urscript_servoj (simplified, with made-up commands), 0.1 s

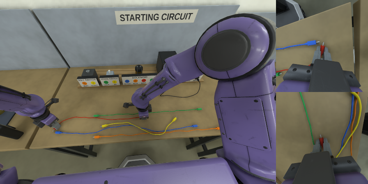R joints 140 -10 31 117 -25 -36 161, 380 -66 898, 0 -10 -100, -100 0 0, 13. L joints 145 20 -25 117 -5 -32 140, 367 445 898, -9 5 -99, 48 88 0, 13. Torso joints 779. Base. Head -5 53. Camera 124 -7 1487, 60 -6 -80, -9 -100 0
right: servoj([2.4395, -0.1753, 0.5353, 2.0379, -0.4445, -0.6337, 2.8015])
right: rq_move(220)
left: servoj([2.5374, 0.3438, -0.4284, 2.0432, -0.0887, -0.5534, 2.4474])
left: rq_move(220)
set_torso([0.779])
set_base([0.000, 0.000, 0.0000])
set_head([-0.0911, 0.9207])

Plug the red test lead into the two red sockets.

right: servoj([2.4766, -0.1356, 0.5473, 2.0513, -0.4280, -0.6770, 2.7769])
right: rq_move(255)
left: servoj([2.5899, 0.3099, -0.4250, 2.0743, -0.0850, -0.5787, 2.4464])
left: rq_move(255)
set_base([0.000, 0.000, -0.0003])
set_head([-0.0912, 0.9196])
